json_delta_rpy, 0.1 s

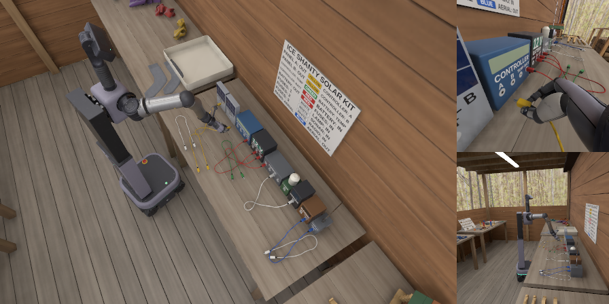R 512 -424 856, 67 -18 -72, -26 -97 -1, 3, tips 13 28 104, 13 49 105, 6 38 53, -8 36 47. Base. Camera -269 -1168 2340, 38 35 -86, 70 -72 1

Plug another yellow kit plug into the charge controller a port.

{"arm": {"position": {"x": 2.1, "y": -0.8, "z": -0.9}, "grip": 0.00, "thumb": {"thumb_x": 1.0, "thumb_y": 3.0, "thumb_z": -1.0}, "index": {"index_x": 1.0, "index_y": -2.2, "index_z": -1.1}}}
